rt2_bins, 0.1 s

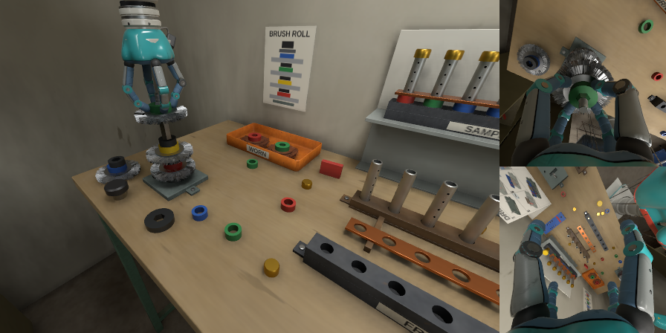R 354 -270 559, 0 0 -100, 0 100 0, 126, tips 0 -73 123, 72 0 123, 0 72 123, -72 0 123. L 454 401 184, -1 -1 -100, 89 -45 -1, 36, tips 0 25 122, 30 0 123, 0 -24 121, -25 0 122. Base. Head 28 31. Camera 156 42 305, 75 40 -52, 47 -88 0

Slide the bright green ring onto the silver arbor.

0 128 128 128 128 128 128 0 128 128 128 128 128 128 128 128 128 128 128 128 128 128 119 128 128 128 213 128 128 128 128 128 128 128 128 128 128 128 128 128 128 128 128 128
